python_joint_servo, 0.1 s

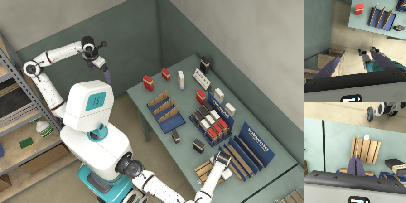R joints 94 92 -99 99 -91 85 -153, 360 -535 94, 1 0 -100, 35 94 0, 3. L joints -10 138 40 102 -38 98 -143, 347 269 412, 0 0 -100, 0 -100 0, 128. Torso joints 405. Base. Camera -188 -675 1716, 37 39 -84, 62 -78 -8
right.servo_j([1.641, 1.607, -1.725, 1.733, -1.591, 1.478, -2.662])
right.gripper.move(0.003)
left.servo_j([-0.168, 2.410, 0.696, 1.772, -0.668, 1.712, -2.490])
left.gripper.move(0.128)
torso.move(0.405)
base.move(0.000, 0.000, 0.000)

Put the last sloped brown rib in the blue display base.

right.servo_j([1.663, 1.548, -1.675, 1.790, -1.575, 1.554, -2.550])
right.gripper.move(0.000)
